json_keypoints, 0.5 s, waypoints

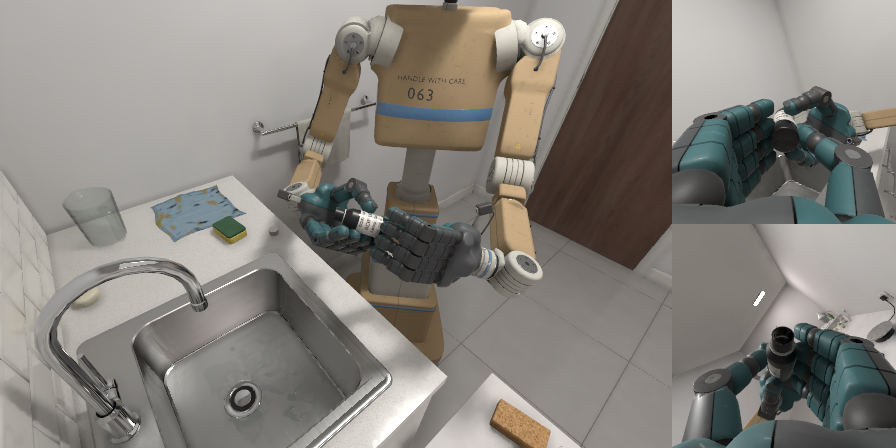R 559 -188 279, 72 62 33, 58 -26 -78, 34, tips 0 -36 180, 43 24 184, 14 24 184, -14 24 184, -43 24 184. L 568 -129 274, -5 -96 28, -96 -3 -28, 30, tips 0 32 180, 43 -24 183, 14 -24 183, -14 -24 183, -43 -24 183. Camera 1062 -184 673, -78 -8 -62, -11 99 2
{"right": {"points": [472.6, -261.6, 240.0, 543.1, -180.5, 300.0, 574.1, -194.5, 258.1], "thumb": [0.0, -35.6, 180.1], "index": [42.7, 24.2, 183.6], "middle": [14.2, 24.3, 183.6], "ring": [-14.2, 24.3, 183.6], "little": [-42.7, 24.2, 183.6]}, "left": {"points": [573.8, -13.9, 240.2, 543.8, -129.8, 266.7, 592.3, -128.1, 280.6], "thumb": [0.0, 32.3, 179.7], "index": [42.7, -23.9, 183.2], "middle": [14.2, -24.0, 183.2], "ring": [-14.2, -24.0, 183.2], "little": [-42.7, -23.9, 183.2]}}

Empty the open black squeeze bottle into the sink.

{"right": {"points": [473.1, -261.5, 240.2, 547.8, -182.4, 294.5, 570.4, -192.5, 264.0], "thumb": [0.0, -32.6, 180.1], "index": [42.7, 23.2, 183.6], "middle": [14.2, 23.3, 183.6], "ring": [-14.2, 23.3, 183.6], "little": [-42.7, 23.2, 183.6]}, "left": {"points": [573.2, -13.5, 240.0, 550.4, -129.2, 268.6, 584.4, -128.0, 278.6], "thumb": [0.0, 14.3, 174.7], "index": [42.7, -15.5, 180.5], "middle": [14.2, -15.5, 180.5], "ring": [-14.2, -15.6, 180.5], "little": [-42.7, -15.5, 180.5]}}
